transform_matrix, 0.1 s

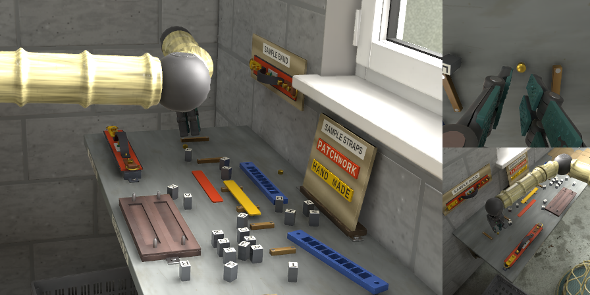R 781 111 59, 14 -9 -99, 49 87 -1, 22. Camera 88 -1552 612, 41 86 -32, 91 -42 4
matrix: -0.859 0.491 0.145 0.781 0.482 0.871 -0.091 0.111 -0.171 -0.008 -0.985 0.059; gripper: 0.022

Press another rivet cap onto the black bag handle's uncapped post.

matrix: -0.851 0.505 0.140 0.784 0.497 0.863 -0.094 0.110 -0.169 -0.010 -0.986 0.056
